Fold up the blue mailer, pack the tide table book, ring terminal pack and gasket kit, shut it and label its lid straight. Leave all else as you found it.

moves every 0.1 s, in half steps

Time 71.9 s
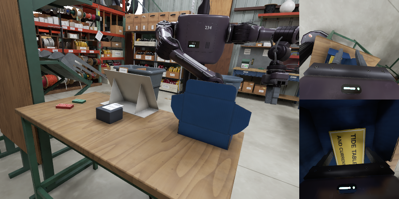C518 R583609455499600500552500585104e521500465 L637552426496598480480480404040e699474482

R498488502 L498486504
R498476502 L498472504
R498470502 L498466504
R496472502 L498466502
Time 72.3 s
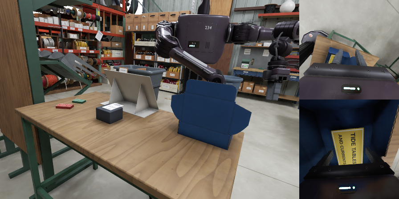C518 R583605455500600500552500585104e520499464 L637548426496598480480479404040e699473482

R498472504 L498468502
R498472502 L498468502
R498472502e500496498 L498468502e498482496
R498472502e497482494 L498468502e498472498
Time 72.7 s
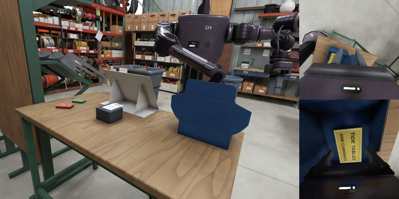C518 R583598455500600500553500585104e518496463 L637540426496598480480480404040e699471482

R498470504e499476492 L496462502e498468498
R498466504 L496460504e496468498
R498466504 L498460502e498464502
R498466504 L498460502e498464504
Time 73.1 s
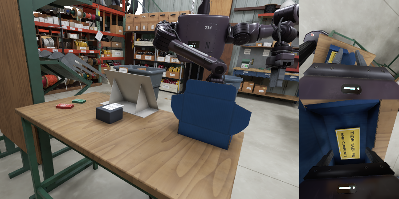C518 R583592455500600500552500585104e517491462 L637533426496598480480480404040e699464483

R500466504 L498458502e496464504
R498464504 L498460502e496466504
R501448512 L498468502e496470504
R505418528e501428490 L498482504
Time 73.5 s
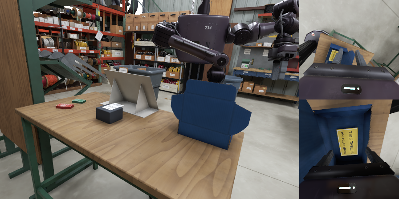C518 R583583456500600500552500585104e515487461 L637526426496598480480480404040e698458484

R510394539e513384489
R508388547500500500500e518368500
R509388551e515382511
R507388552e510396519
